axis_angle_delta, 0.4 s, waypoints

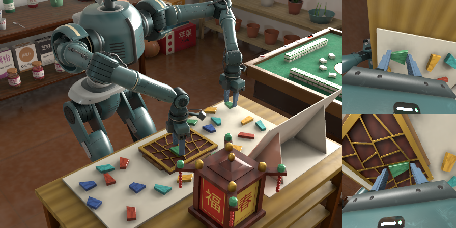R 458 -81 51, 0 0 -100, 87 -50 0, 61. L 410 319 48, 1 0 -100, 98 -19 1, 41. Base. Camera 1298 -1035 991, -57 62 -53, 74 67 -1

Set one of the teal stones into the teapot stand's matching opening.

right position: -3.1 -5.5 1.0; rotation: -0.11 -0.98 0.15 0.6; gripper: 4.0
left position: 0.4 -6.4 2.0; rotation: 0.30 0.95 0.00 0.5; gripper: 3.6
base: 0.0 0.0 0.0
